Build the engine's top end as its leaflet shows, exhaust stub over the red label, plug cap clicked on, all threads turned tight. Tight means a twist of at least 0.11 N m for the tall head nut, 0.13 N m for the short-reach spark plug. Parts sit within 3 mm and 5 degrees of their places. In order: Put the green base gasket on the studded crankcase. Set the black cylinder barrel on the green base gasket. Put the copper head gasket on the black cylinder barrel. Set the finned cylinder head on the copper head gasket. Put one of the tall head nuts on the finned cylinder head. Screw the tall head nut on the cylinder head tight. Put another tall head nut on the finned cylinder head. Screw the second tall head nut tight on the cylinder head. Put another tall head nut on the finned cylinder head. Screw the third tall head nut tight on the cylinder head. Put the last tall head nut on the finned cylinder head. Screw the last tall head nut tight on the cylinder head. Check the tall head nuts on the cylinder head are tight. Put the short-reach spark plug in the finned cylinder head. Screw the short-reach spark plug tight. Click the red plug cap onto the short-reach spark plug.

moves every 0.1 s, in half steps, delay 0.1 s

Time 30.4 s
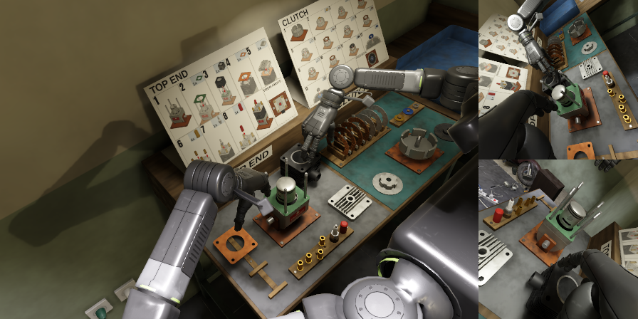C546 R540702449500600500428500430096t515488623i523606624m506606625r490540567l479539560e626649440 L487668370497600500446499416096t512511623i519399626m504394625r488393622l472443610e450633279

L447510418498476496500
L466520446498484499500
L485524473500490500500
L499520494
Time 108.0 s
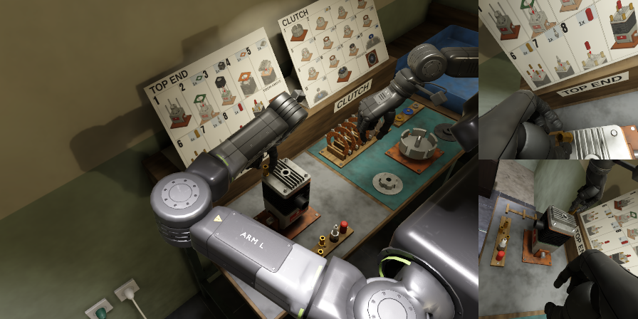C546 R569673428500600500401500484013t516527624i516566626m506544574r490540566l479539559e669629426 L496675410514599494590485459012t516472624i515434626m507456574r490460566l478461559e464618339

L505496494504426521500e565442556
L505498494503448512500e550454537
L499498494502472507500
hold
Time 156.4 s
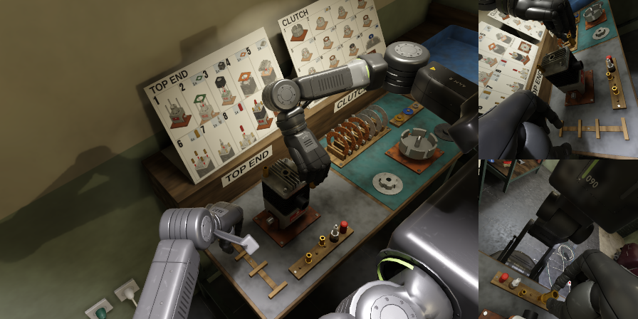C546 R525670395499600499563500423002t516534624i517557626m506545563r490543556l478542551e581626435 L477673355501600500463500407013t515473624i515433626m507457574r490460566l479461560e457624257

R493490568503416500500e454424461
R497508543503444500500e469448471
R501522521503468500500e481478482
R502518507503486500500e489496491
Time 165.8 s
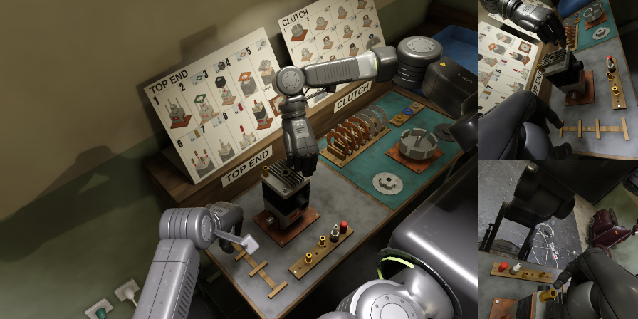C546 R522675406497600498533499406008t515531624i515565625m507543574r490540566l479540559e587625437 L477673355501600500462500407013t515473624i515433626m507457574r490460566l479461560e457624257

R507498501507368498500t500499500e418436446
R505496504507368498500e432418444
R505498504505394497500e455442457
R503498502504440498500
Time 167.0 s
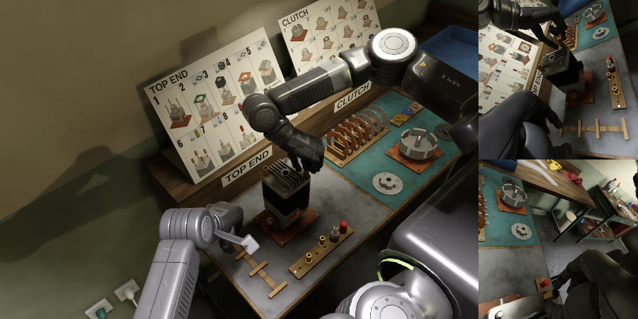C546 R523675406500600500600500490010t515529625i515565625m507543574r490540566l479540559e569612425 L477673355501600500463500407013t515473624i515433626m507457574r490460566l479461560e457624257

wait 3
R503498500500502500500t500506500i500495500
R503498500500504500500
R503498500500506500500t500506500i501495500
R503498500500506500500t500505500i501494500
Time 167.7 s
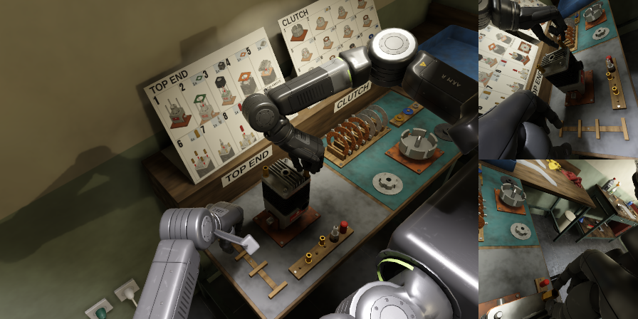C546 R523675406500600500599500489004t515533625i515561626m506543574r490540566l479540559e569612425 L477673355501600500462500407013t515473624i515433626m507457574r490460566l479461560e457624257

R503498500499510502500t500501500i500498500
R503500500502518501500t501507497i501493497r500500499
R502500501502534501500t501513495i502487495m500500497r500500497l500500498e506500505
R502500501500552500500t502517493i503483493
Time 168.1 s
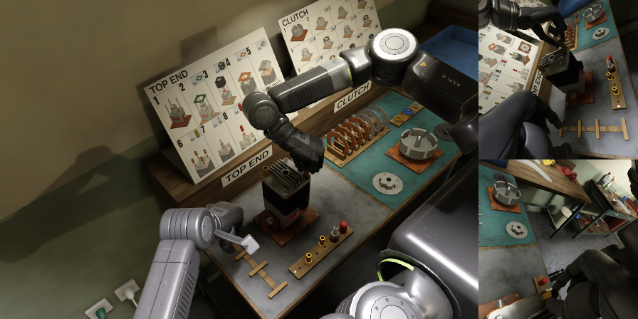C546 R523675406500600500598500482002t515535625i516560626m506543574r490540566l479540559e569613425 L477673355501600500462500407013t515473624i515433626m507457574r490460566l479461560e457624257

R502498501499580502500t502516494m500500497r500500497l500500497e527504521
R503498500499606502500m500500497r500500497
R503498500500620500500m500500497l501501498e565504541
R503498500500622500500m500500497r500500497l501501498
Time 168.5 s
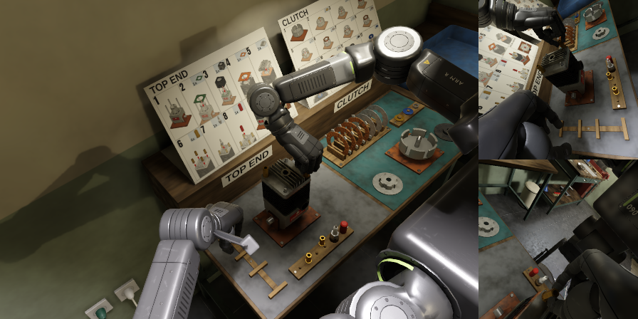C546 R523675406500600500579500439000t515537624i516559625m507544570r490540562l479540556e574613429 L477673355501600500463500407013t515473624i515433626m507457574r490460566l479461560e457624257

R503498500500624500500e592488542
R503498500499624502500m500500497r500501497l500500498
R503498500499622502500e603474530
R503498500502624501500m500500497r500501498l500500498
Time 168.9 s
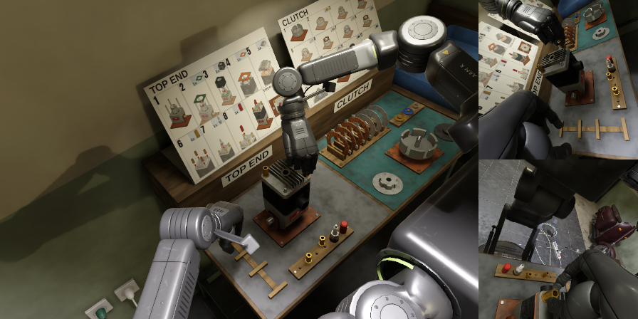C546 R523675406501600500512500401000t515536624i517558625m507544567r490540559l479541554e590612437 L477673355501600500462500407013t515473624i515433626m507457574r490460566l479461560e457624257

R504498498502624501500e595448508
R504498498500622503500e577428492
R503498500499616502500t504517494m500501498r499501499l500501499
R502498497499610502500e504362440
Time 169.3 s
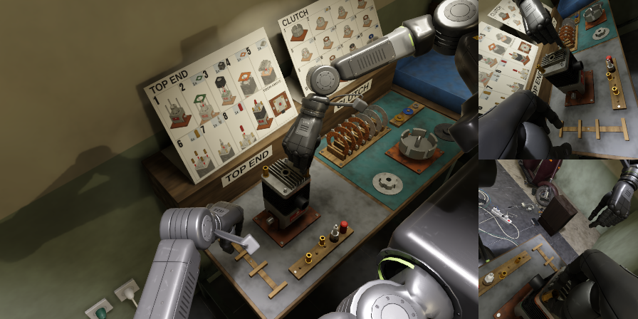C546 R523675406501600501436501423000t514536624i517558625m507544564r490541557l479541552e608603439 L477673355501600500463500407013t515473624i515433626m507457574r490460566l479461560e457624257

R502498497499586502500
R502496497502554501500t506517494r500501499
R501498498503532500500
R501498498503524500500
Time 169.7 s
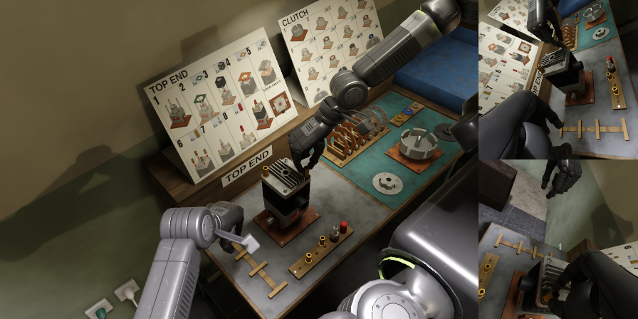C546 R523675406500600499405500470001t513535624i517558625m507545562r490542556l478542551e607581428 L477673355501600500463500407013t515473624i515433626m507457574r490460566l479461560e457624257

R503498500503522500500e474462459
R502498497501522498500e485476473
R502498497501520498500e493488487
R502498497500520500500e497498498
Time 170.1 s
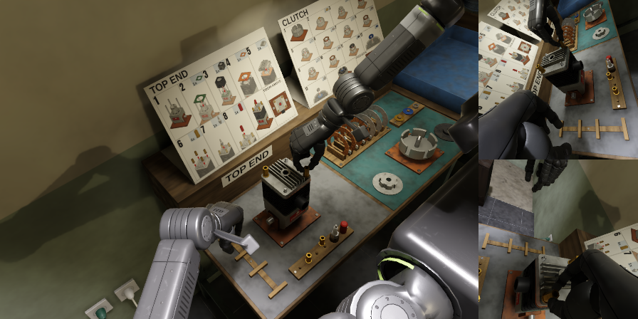C546 R523675406500600499401500486001t514535624i517558625m507545562r490543556l478542551e603573421 L477673355501600500462500407013t515473624i515433626m507457574r490460566l479461560e457624257

R502498497502520501500
R502498497502522501500t507518494i502486495
R501498498503524500500
R502498497501542498500
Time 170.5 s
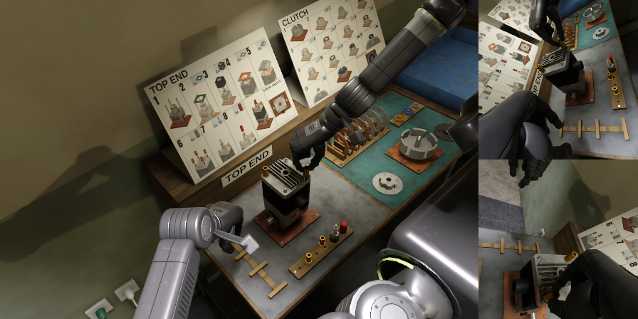C546 R523675406500600499400500499001t514536624i516558625m507545562r490543556l478542551e605575423 L477673355501600500463500407013t515473624i515433626m507457574r490460566l479461560e457624257

R500498497503570500500
R500498497503594500500
R500498497503610500500
R500498497503616500500
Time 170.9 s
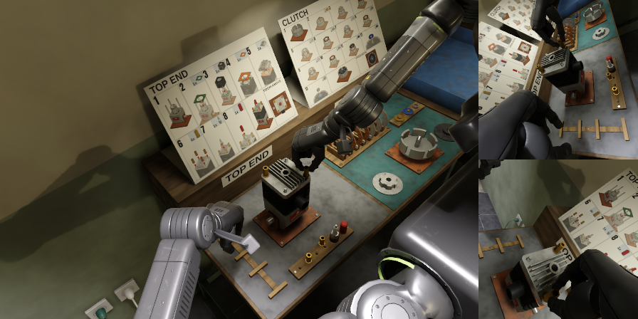C546 R523675406501600499408501538000t515537624i516559625m507545562r490543556l478542551e604582428 L477673355500600500463500407013t515473624i515433626m507457574r490460566l479461560e457624257

R498498496503620500500e398514471
R497498498503622500500e402552492
R498498499503624500500
R498498499503622500500
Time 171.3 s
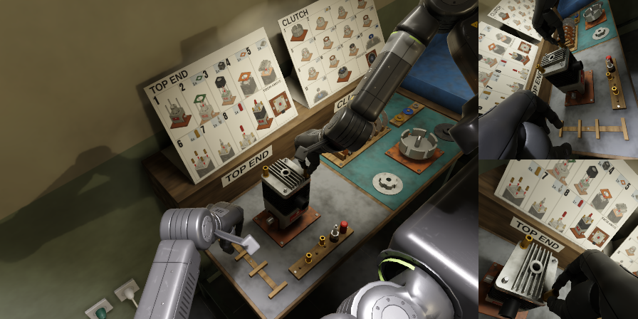C546 R524675406500600499461501592000t516537624i516559625m507545562r490543556l478542551e588585424 L477673355500600500463500407013t515473624i515433626m507457574r490460566l479461560e457624257

R498498499501624498500
R498498499501616498500e432522464
R498498499501596498500
R498498499501570498500t505516494i502484494
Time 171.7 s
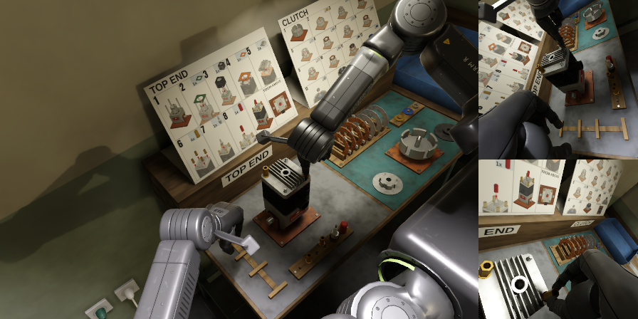C546 R523675406499600499537501593000t516537624i516559625m507545562r490543556l478542551e573592420 L477673355500600500463500407013t515473624i515433626m507457574r490460566l479461560e457624257

R499498502501538498500
hold
hold
R499498502500498500500t503514495i502485495
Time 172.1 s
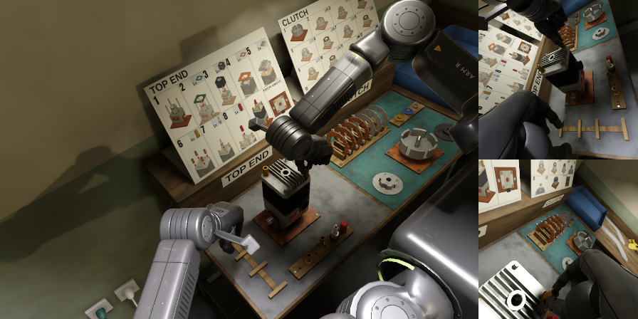C546 R523675406500600500565500576000t517537624i516559625m507545562r490543556l478542551e569594418 L477673355500600500462500407013t515473624i515433626m507457574r490460566l479461560e457624257

R499498502500492500500t501506498i501493498
R499498502500478500500t499500500i500501500
R500498503500460500500t500499500e510486500
R500498503500426500500t500498500i500501500
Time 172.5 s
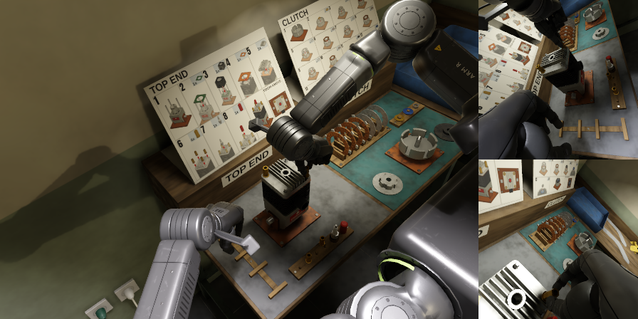C546 R523675406500600500561500579002t517536624i515560626m507545562r490543556l478542551e570594418 L477673355500600500462500407013t515473624i515433626m507457574r490460566l479461560e457624257

R503498502500396500500t501498500i500501500
R504496501500376500500t501496500i500503500e567476532
R504496501500370500500
R503496502502370501500t500498500e597490545
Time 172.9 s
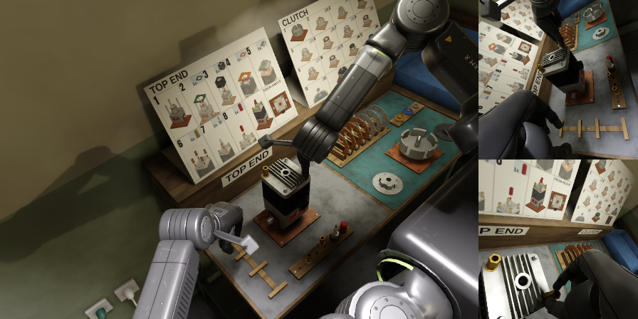C546 R523675406500600499506501600006t517533624i515562626m507545562r490543556l478542551e578590422 L477673355501600500463500407013t515473624i515433626m507457574r490460566l479461560e457624257

R503498502500372500500t499499500m500499504r500500503l500499501
R503498502500372500500t498499500r500499504l501498505e615512547
R502498501500374500500m500499508r500498507l500499504
R500498503500388503500m500500505l500499503e591514526
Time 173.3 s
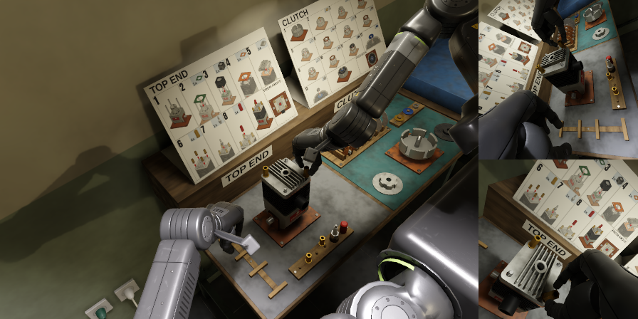C546 R523675406501600500430501571009t517531624i515565626m507544565r490542558l478540553e597590431 L477673355501600500462500407013t515473624i515433626m507457574r490460566l479461560e457624257

R500498503499408502500t499499500r500500503l500500502e561498510
R500500503499420502500m499500502r500500502e533478493
R500498503500426500500m499500502r500500502l501500502
R499498502499436502500m500500502r500500502e513502503
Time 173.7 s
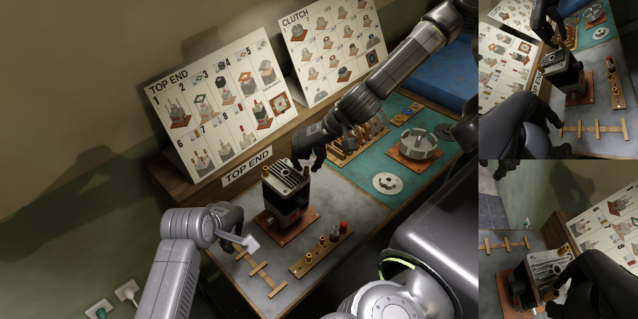C546 R523675406501600500401501513010t515530624i515565626m507544570r490541564l478540557e610589434 L477673355500600500463500407013t515473624i515433626m507457574r490460566l479461560e457624257

R497496500499442502500m500500502r500500502l500500502e522548527
R500498500499444502500m500500502e528592545
R503500502500440500500m500500502l500500501e523616546
R503500502500426500500e509634540
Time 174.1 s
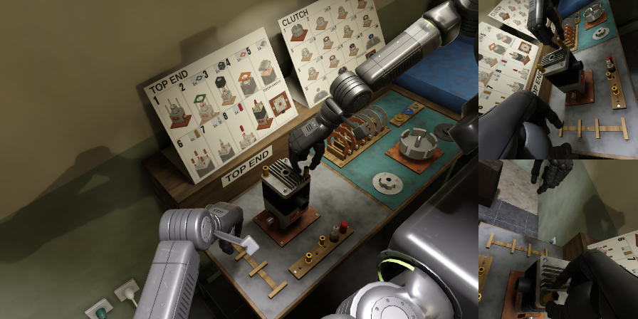C546 R522675406500600500404500473010t515529624i516565626m506543573r490541566l478540559e614596437 L477673355501600500463500407013t515473624i515433626m507457574r490460566l479461560e457624257

R502500501500412500500e485638529
R503498500500400500500
R501498498500386500500
R500496497500376503500
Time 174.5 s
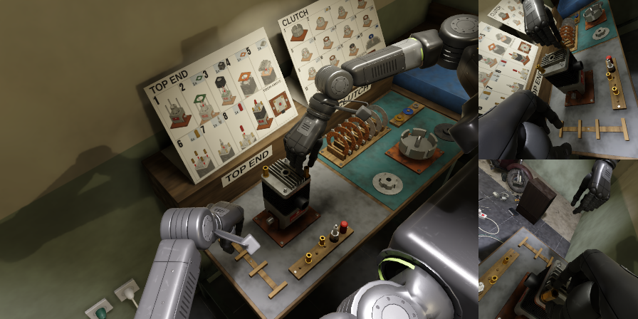C546 R523675407501600500430501428010t515529624i516565626m506543574r490541566l478540559e612620443 L477673355500600500462500407013t515473624i515433626m507457574r490460566l479461560e457625257

R500498497499370502500
R502500497500368500500e384514470
R502500497501368498500e382492459
R502498497503368500500e392478453
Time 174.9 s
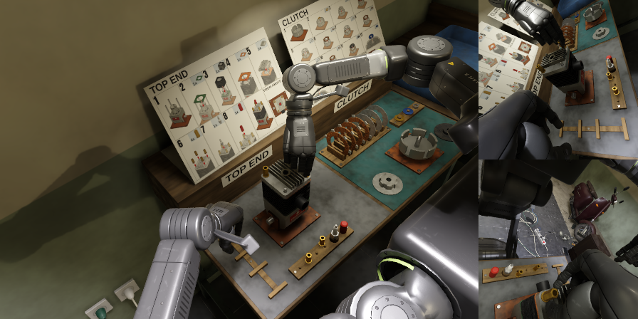C546 R522675406500600499504499400010t515529624i516565626m506543574r490541566l478540559e594627440 L477673355500600500463500407013t515473624i515433626m507457574r490460566l479461560e457624257

R504498498503370500500e406470452
R504498498503368500500e417446447
R504496501503368500500e426424445
R504498501503390500500e450436456
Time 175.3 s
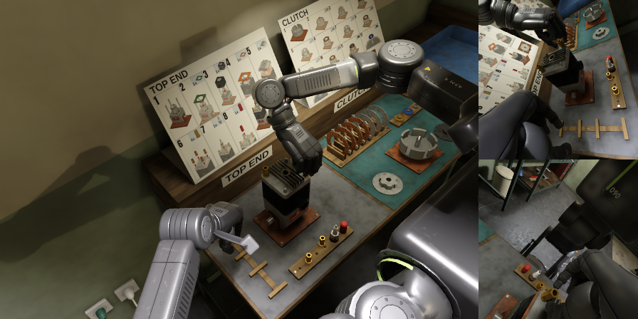C546 R522675406500600499578500437010t515529624i516565626m506543574r490541566l478540559e576622431 L477673355501600500463500407013t515473624i515433626m507457574r490460566l479461560e457624257

R504496501503436500500
hold
R505498504
hold
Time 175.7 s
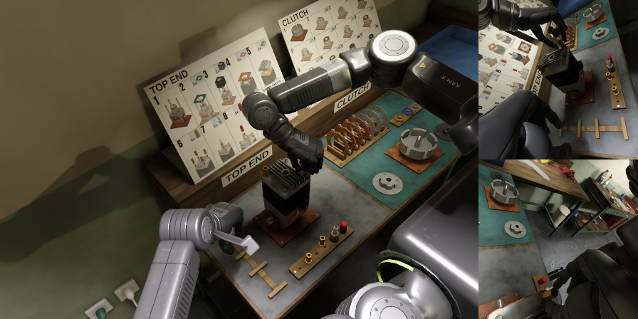C546 R523675406500600500598500482010t515529624i516565626m506543574r490541566l478540559e569613426 L477673355501600500462500407013t515473624i515433626m507457574r490460566l479461560e457624257

Rt500502500i500496500
R503498500500506500500t500505500i500494500
R502500501500510500500i500493500
R503500502499512502500t500504500i501493500
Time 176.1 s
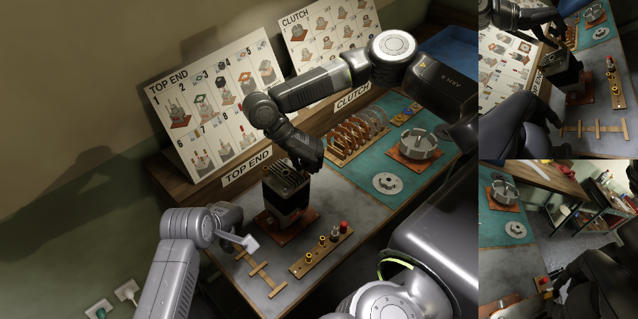C546 R523675406500600500598500481006t515531624i516562626m506543574r490541566l478540559e569614426 L477673355501600500463500407013t515473624i515433626m507457574r490460566l479461560e457624257

R503500502499510502500t500504500i500498499
R503498500499512502500t500504500
R503498500500516500500t500502499i501492498
R503498500500532500500t501508497i503485496m500500498r500500498l501500499e506498505
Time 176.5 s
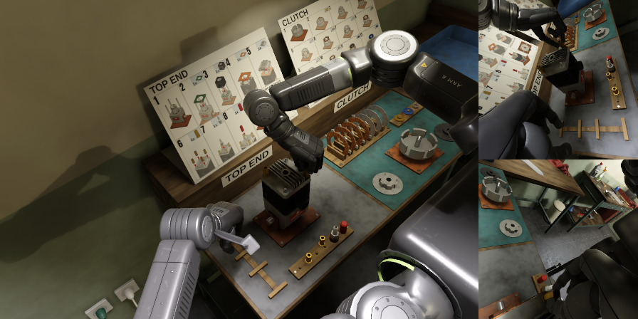C546 R523675406500600500597500474002t515535625i515560626m506543574r490541566l478540559e570614426 L477673355500600500463500407013t515473624i515433626m507457574r490460566l479461560e457624257

R503498500500548500500t502514495i504479493m500500497r500500497l501500497
R502498501502576501500t502517494i504478492m500500497
R500498503502600501500i502479492m500500497r500500497l501500498e551502532
R502498504500618500500t503517494m500500497r500500497l500500498
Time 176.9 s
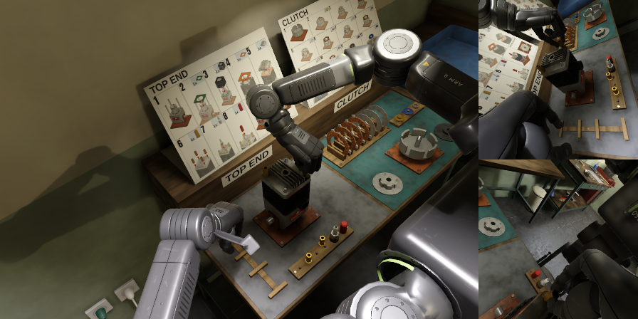C546 R523675406500600500585500448000t514535624i520557627m506543572r490541564l479540557e573615429 L477673355501600500463500407013t515473624i515433626m507457574r490460566l479461560e457624257

R502498504499622502500t506516494m500500497l500500498e584494543
R499498502499624502500t506516494m500500497r500500497l500500498
R499498502502622501500e600484535
R500498503502624501500m500500497r500501497l500501498e605476529
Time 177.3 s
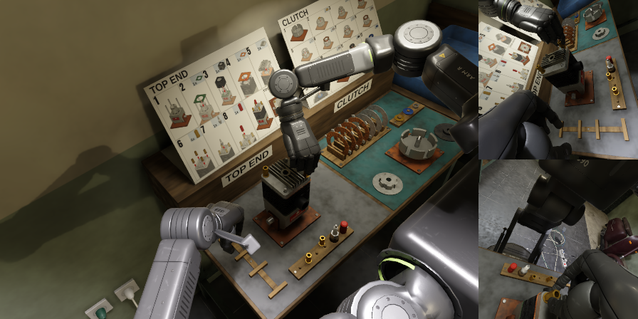C546 R523675406500600500525500403000t515536624i516558626m506544568r490540561l479540554e588614436 L477673355500600500462500407013t515473624i515433626m507457574r490460566l479461560e457624257

R502498504500622503500e600460518
R502498504500622503500t501517494m500500497r500501498l500501498
R502498504500620503500e571424490
R503498502500616503500m500501498r499501498l500501499
